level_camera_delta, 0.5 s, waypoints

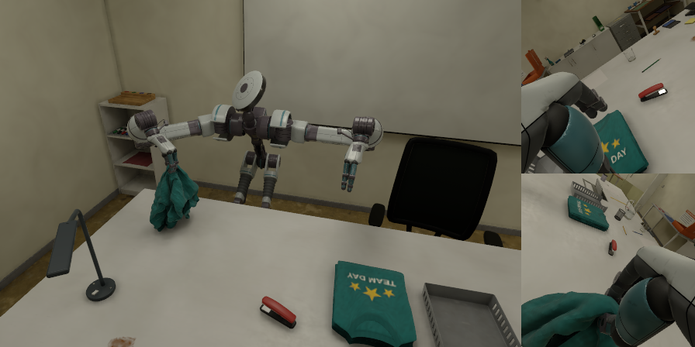R -419 712 1321, 6 100 -7, 71 -9 -70, 2, tips 24 50 150, 29 72 154, 7 72 154. L 377 671 1148, -9 98 -16, 31 18 93, 119, tips 22 14 152, 30 -130 154, 6 -130 154. Base. Camera 1051, 1 49 87, 100 -1 0

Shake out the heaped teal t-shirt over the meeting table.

R536380484489508490498t502524490i500479491m500488495 L484510531489529512500 B500500500
